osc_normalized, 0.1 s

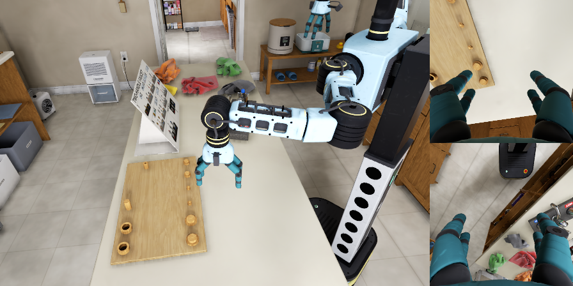R 363 -192 369, 0 0 -100, 0 100 0, 112, tips 19 -66 131, 19 66 131, -19 66 131, -19 -66 131. L 162 662 191, 0 0 -100, -79 -61 0, 94, tips 18 55 131, 19 -55 131, -19 -55 131, -19 56 131. Base. Camera -259 1073 767, 58 -55 -61, -71 -70 -4

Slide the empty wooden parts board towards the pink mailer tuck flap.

done
